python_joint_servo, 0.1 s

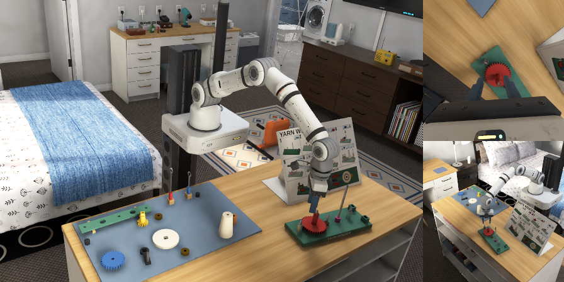R joints -1 54 67 0 60 132, 742 9 992, 0 0 -100, -76 65 0, 46. Torso joints 594. Base. Camera 1436 -959 1811, -71 52 -47, 56 83 8
arm.servo_j([-0.014, 0.936, 1.168, -0.005, 1.042, 2.298])
arm.gripper.move(0.046)
torso.move(0.594)
base.move(0.000, 0.000, 0.000)

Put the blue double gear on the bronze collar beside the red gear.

arm.servo_j([0.062, 0.896, 1.229, -0.023, 1.031, 2.144])
arm.gripper.move(0.068)
